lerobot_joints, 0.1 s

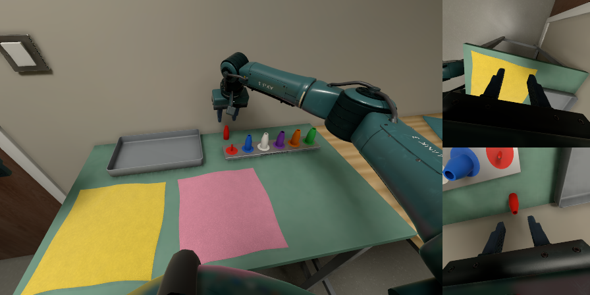R joints 87 19 -83 58 -107 78 -141, 665 -135 97, 34 2 -94, -2 100 1, 44. L joints 89 75 -72 108 95 -106 -56, 401 381 172, 1 0 -100, 100 0 1, 44. Torso joints 332. Base. Head -10 41. Camera 112 -15 448, 74 -13 -66, -18 -98 0
{"right_j1.pos": 87.2, "right_j2.pos": 19.1, "right_j3.pos": -82.9, "right_j4.pos": 58.5, "right_j5.pos": -107.3, "right_j6.pos": 77.8, "right_j7.pos": -141.2, "right_grip.pos": 40, "left_j1.pos": 89.4, "left_j2.pos": 74.8, "left_j3.pos": -72.1, "left_j4.pos": 107.5, "left_j5.pos": 95.1, "left_j6.pos": -106.3, "left_j7.pos": -56.4, "left_grip.pos": 40, "t1.pos": 332.1, "forward.pos": 0.0, "left.pos": 0.0, "turn_left.pos": 0.0, "pan.pos": -10.2, "tilt.pos": 41.3}

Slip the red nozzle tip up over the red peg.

{"right_j1.pos": 86.6, "right_j2.pos": 19.3, "right_j3.pos": -83.2, "right_j4.pos": 58.8, "right_j5.pos": -107.8, "right_j6.pos": 77.1, "right_j7.pos": -140.6, "right_grip.pos": 40, "left_j1.pos": 89.4, "left_j2.pos": 74.8, "left_j3.pos": -72.0, "left_j4.pos": 107.5, "left_j5.pos": 95.2, "left_j6.pos": -106.3, "left_j7.pos": -56.4, "left_grip.pos": 40, "t1.pos": 332.0, "forward.pos": 0.0, "left.pos": 0.0, "turn_left.pos": 0.0, "pan.pos": -10.2, "tilt.pos": 41.3}
